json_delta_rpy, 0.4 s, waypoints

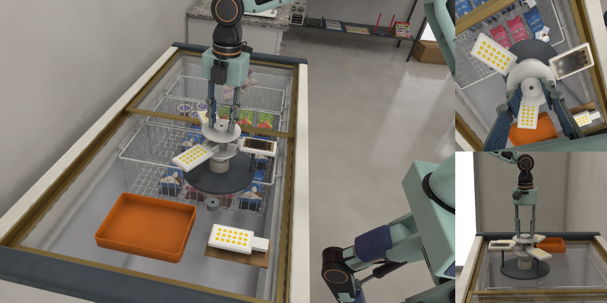R 583 -100 165, 1 -1 -100, -99 17 -1, 40. Base. Camera 463 568 605, 12 -78 -62, -98 -19 6

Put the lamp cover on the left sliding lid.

{"arm": {"position": {"x": -50.4, "y": 64.9, "z": 18.4}, "rotation": {"roll": 0.2, "pitch": 0.2, "yaw": -18.3}, "grip": 0.22}, "base": {"forward": -0.1, "left": 0.1, "turn_left": 0.0}}
